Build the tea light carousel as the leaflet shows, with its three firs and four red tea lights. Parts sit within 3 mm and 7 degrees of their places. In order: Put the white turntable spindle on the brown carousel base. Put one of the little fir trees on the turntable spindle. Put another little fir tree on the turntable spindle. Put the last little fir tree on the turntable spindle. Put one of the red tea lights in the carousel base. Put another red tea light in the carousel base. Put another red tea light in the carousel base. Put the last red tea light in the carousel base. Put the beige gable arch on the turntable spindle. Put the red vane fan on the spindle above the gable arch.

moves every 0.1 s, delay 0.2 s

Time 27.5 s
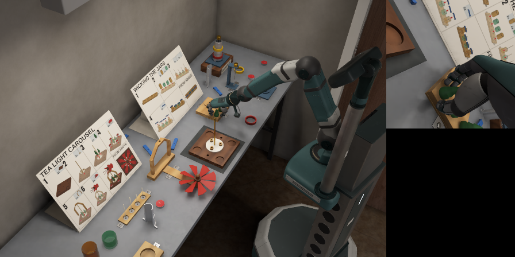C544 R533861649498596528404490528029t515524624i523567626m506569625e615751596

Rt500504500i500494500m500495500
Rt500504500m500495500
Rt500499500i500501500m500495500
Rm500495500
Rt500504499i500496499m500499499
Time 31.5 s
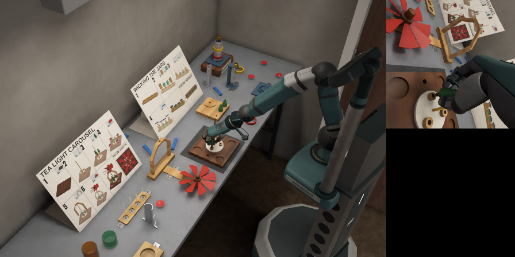C544 R524850590486596524402490484017t515529624i524561626m506561625e626743576

R501502500
R501505501
R501506501
R500505500
R500504500
R500503500
R501504501
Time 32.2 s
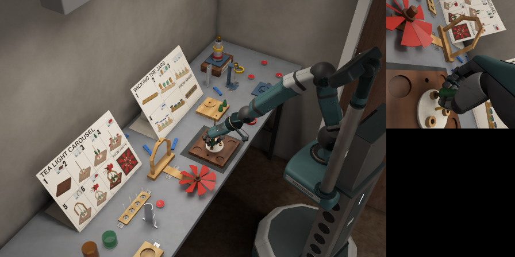C544 R525852590486596524402490484017t515529624i524561626m506561625e624744577

R501504501
R501504501
hold
hold
R500500501
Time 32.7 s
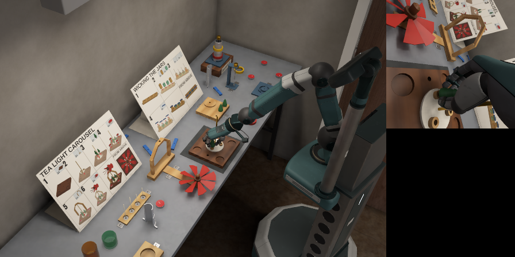C544 R525854590486596524402490484017t515529624i524561626m506561625e623744577

hold
hold
R498500502500501500500
R495500504
R494501505
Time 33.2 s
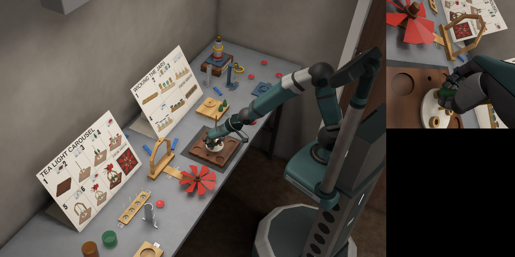C544 R525854590486596524402490484017t515529624i524561626m506561625e623744577

R495501505500501500500
hold
hold
R500500501
hold
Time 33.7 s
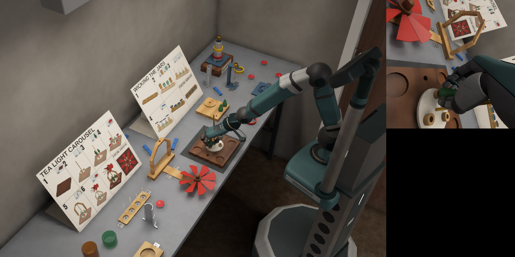C544 R523854592487596524402490486017t516530624i524561626m506561625e621745577

Rt501507499i499493498m500499500
Rt500502500i500498500
Rt500499500i500501500m500501500
Rt500497500i500503500m500503500
Rt500495500i499505500m500505500
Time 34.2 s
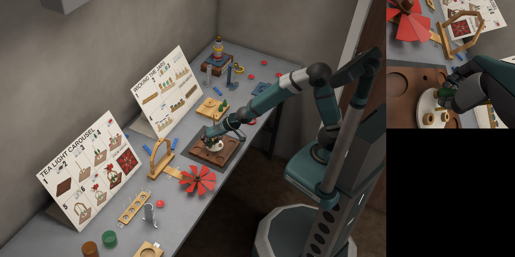C544 R523854592486596524402490486018t516529624i524562626m506562626e621745577

Rt500494500i499508500m500508500
Rt500498500i500505499m500505500
hold
hold
hold
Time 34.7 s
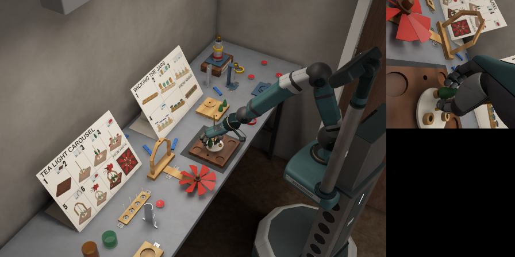C544 R523854592487596524402490486031t515523624i523569626m506569625e621745578

R499500500
R498500500
hold
R499500499
R499500499
hold
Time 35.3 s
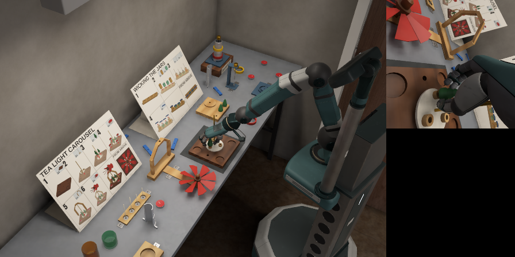C544 R522854592486596524402490486030t515524624i524570625m506569625e621745578

hold
hold
R506493496499500500500t500497500i500503500m500504500
R513486492498501501500
R524476488495503503500
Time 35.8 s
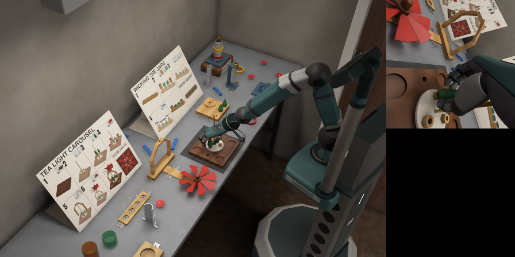C544 R522854592486596524402490486030t515524624i524570625m506569625e620745578

R531471489493506503500
R536470497491510503500
R536473508490513502500
R532481518491515502500
R526489526492516501500
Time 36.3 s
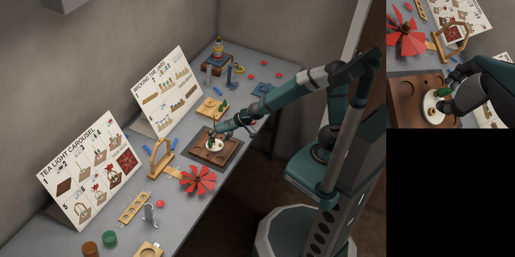C544 R534842588484597516401484495036t515521624i524573625m506573625e640740575

R521495532493517501500
R518499536493517501500
R516502539494517500500
R513504542494517500500
R511505543495517501500
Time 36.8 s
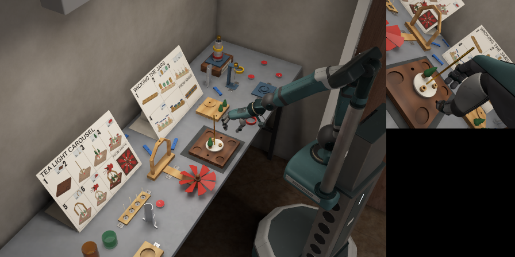C544 R548837601483598506406482529037t515521624i524573625m506573625e654740572

R510506545495517501500
R508507546495517502500
R506508547495517502500
R503509549495517502500
R499509552495517503500
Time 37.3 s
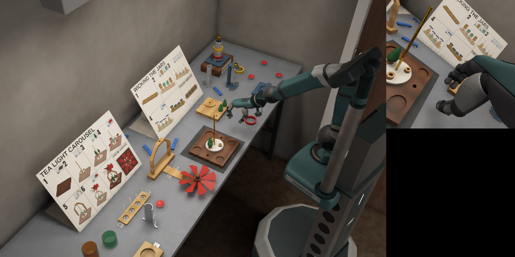C544 R553840622482598501420485558037t515521624i524573625m506573625e648740574

R494511554495517503500
R490513555495516503500
R486513552495514503500
R484512546496511503500
R486509535498507503500
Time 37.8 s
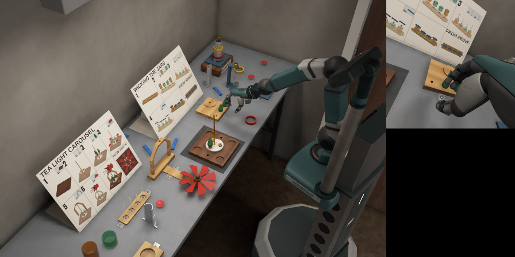C544 R549845647477597496440489579037t515521624i524573625m506573625e633743587

R490507524499505502500
R495504513
hold
R501500501501500501500
hold
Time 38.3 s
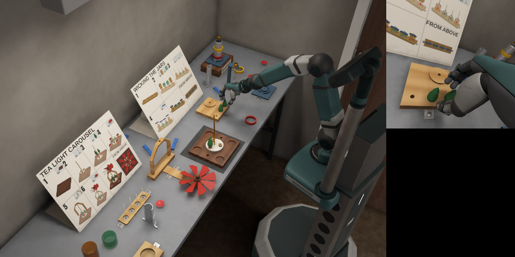C544 R543849660473596494448491585037t515521624i524573625m506573625e626746595

hold
R496507500
R491515500500499500500
R489521499500498500500
R490523498
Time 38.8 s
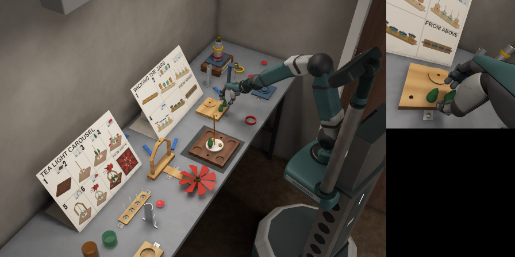C544 R543850660473596495449490585037t515521624i524573625m506573625e626746595

R493520498500499500500
R495516499500499500500
R497509500
hold
hold
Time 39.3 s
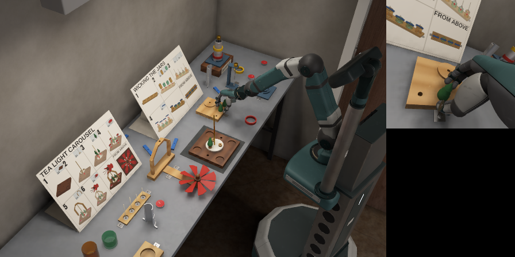C544 R539861660473596494446490584037t515521624i524573625m506573625e618751601

hold
Rt500506500i500496500m500495500
hold
Ri500496500m500495500
Rt500504500i500496500m500495500
Rt500504500i500496500m500495500
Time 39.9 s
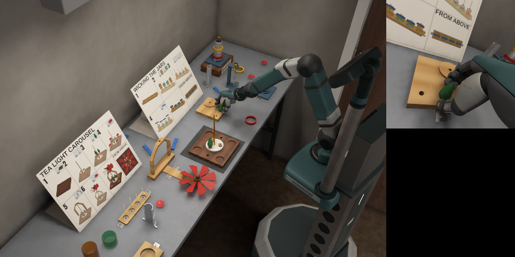C544 R538861660473596494446490584028t515526624i524569625m506569625e618751601

Rt500504500i500496500m500495500
Rt500505500i500496500m500494500
Rt500505500i500496501m500494500
Rt500501499i500498500m500500499
Rt500505498m500498498
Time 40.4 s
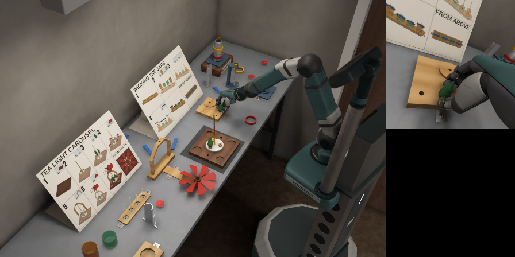C544 R539861660473596494446490584020t515528625i524564625m506563626e618751601

Rt500510497i499498498m500496497
Rt500511497m500495498
Ri499497499
Rt500509498i499496499
Rm500494498
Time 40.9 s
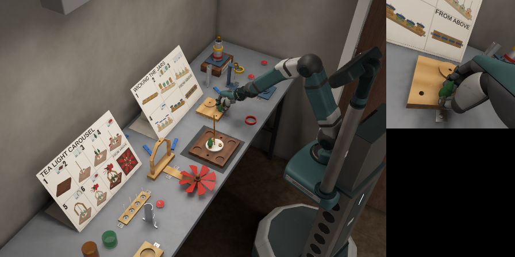C544 R538861660473596494446490584018t516530624i524564625m506562625e618751601

Rt500509498
hold
R500496500t500510497
R500488500
R499480496500499500500
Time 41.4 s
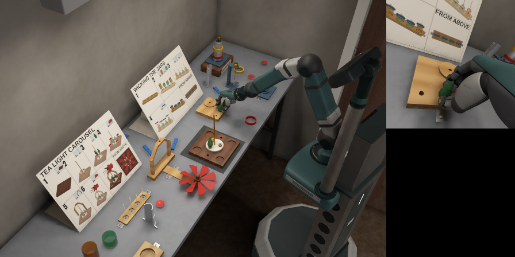C544 R538861660473596494446490584017t516530624i524563625m507562625e618751600

R498475488500498500500
R496475477500496501500
R493477465500494501500
R491482457500493501500
R490488453500492502500
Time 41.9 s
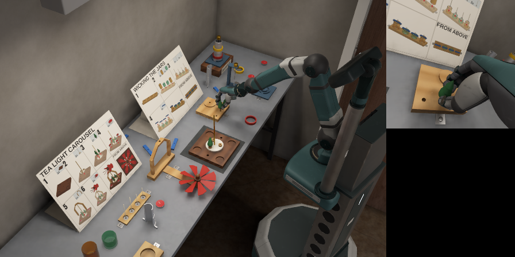C544 R538851655472596494444489582017t516530624i524563625m507562625e623747595

R489494451500491502500
R489497449499490502500
R489500449499490502500
R489503449499490502500
R489507451499490501500
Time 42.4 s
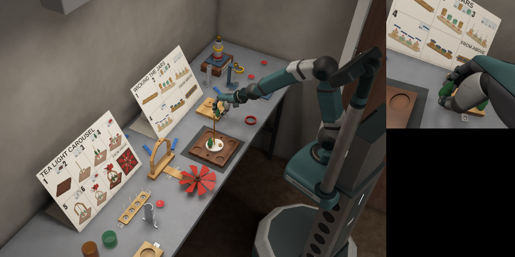C544 R532845629471595489431487572017t516530624i524563625m507562625e630743584

R489509454499491501500
R492510461499492501500
R494508472499494501500
R496505482
hold
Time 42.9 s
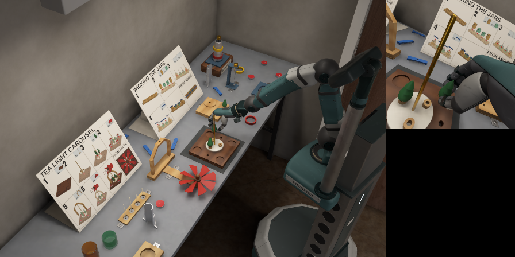C544 R528849607471594484421486560017t516530624i524563625m507562625e627743580

hold
hold
R500500499
hold
hold
R500501500
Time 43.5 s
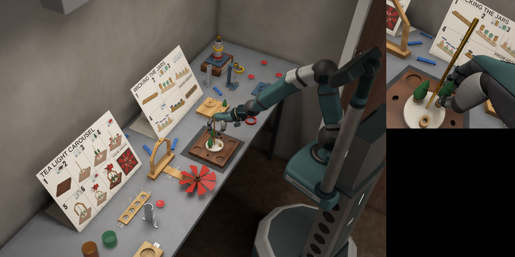C544 R527850604471594483420486559017t516530624i524563625m507562625e627743580

R500503500
R501505501
R501506501
R500505500
R500504500
R500504500
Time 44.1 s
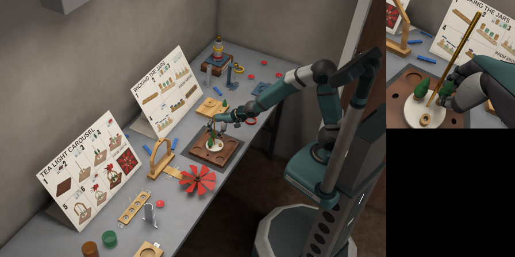C544 R527851604471594483420486559017t516530624i524563625m507562625e626744581

R501504500
R501504499
R502503499
R501502499
hold
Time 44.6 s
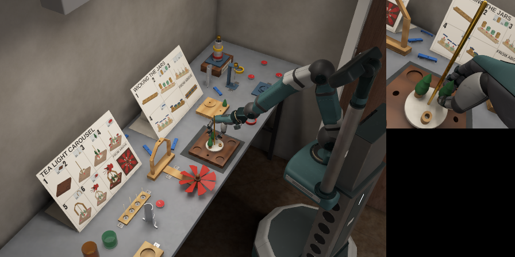C544 R527854604471594483420486559017t516530624i524563625m507562625e624744581

hold
hold
hold
hold
hold
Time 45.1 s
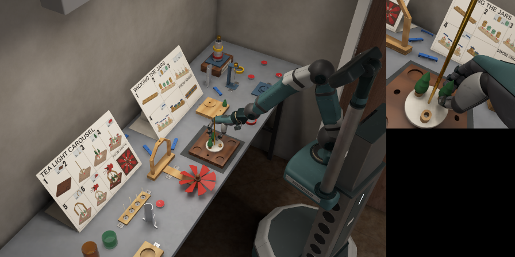C544 R527854603471594483420486559017t516530624i524563625m507562625e624744581

hold
R504500500
R508500500t499509498i500496499m499494498
R510500499
R510500498
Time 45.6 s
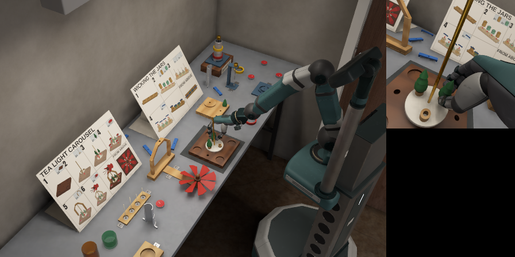C544 R528854603471594483420486559017t516531624i524563625m507562625e624744581

R509500497
R508500496
R507500494500499500500
R506500494
R504500496500499500500
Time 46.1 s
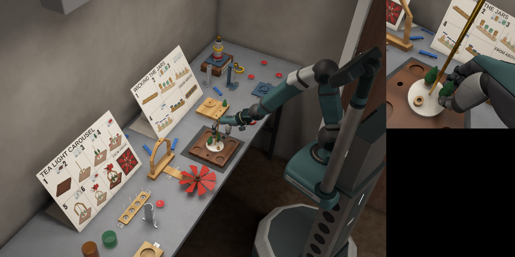C544 R533854602471594483420486559017t515530624i524563625m506562625e628743580

hold
hold
hold
hold
Rt500504499i500499500m500497499
